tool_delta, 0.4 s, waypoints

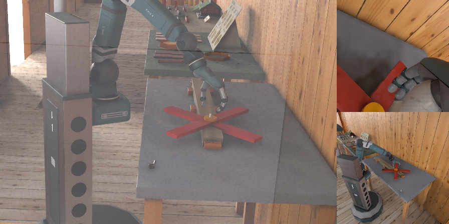R 183 585 1804, 0 100 0, 80 0 -60, 54, tips 15 12 125, 21 81 126, 4 81 125. Base. Camera 1509, 2 32 95, 100 -5 0

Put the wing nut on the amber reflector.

R500500496500500500503t500494501i498507501m500490497 B500500500
